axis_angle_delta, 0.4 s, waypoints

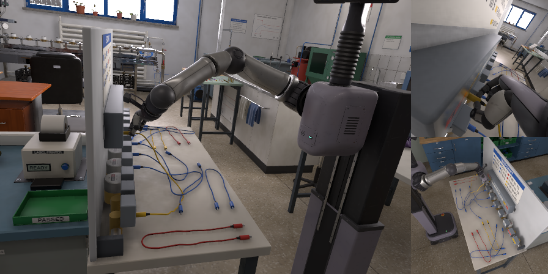R 657 -181 1034, 46 -2 -89, -5 -100 0, 2, tips 12 27 90, 15 45 93, 6 38 53, -8 36 47. Base. Camera 685 727 1352, -29 -90 -32, -96 27 10

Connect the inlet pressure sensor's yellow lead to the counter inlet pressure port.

position: -0.3 0.0 -0.1; rotation: 0.14 -0.89 -0.43 0.3; gripper: 0.0; thumb: 0.6 2.2 -1.5; index: 0.6 -2.3 -2.1; middle: 0.0 0.0 0.0; ring: 0.0 -0.1 0.1
base: 0.0 0.0 0.0
